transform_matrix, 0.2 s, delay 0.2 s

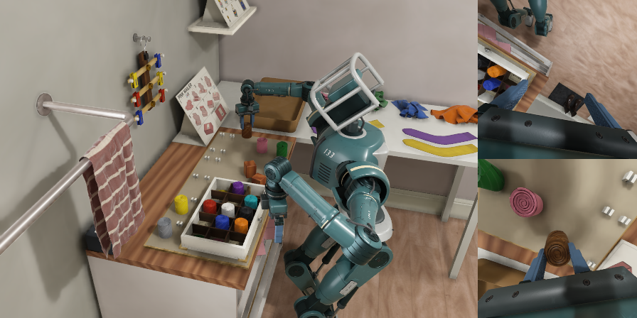R 334 -628 118, 0 0 -100, 95 30 0, 41. L 351 328 290, -1 -1 -100, 0 100 -1, 110. Base. Camera 560 1368 1210, -8 -84 -54, -100 9 0
right matrix: -0.298 0.955 0.002 0.334 0.955 0.298 -0.002 -0.628 -0.002 0.001 -1.000 0.118; gripper: 0.041
left matrix: -1.000 0.000 -0.010 0.351 0.000 1.000 -0.006 0.328 0.010 -0.006 -1.000 0.290; gripper: 0.110
base: 0.000 0.000 0.000

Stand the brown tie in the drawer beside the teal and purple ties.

right matrix: -0.320 0.947 -0.005 0.337 0.947 0.320 -0.002 -0.528 0.000 -0.005 -1.000 0.138
left matrix: -1.000 0.000 -0.009 0.351 0.000 1.000 -0.007 0.328 0.009 -0.007 -1.000 0.290
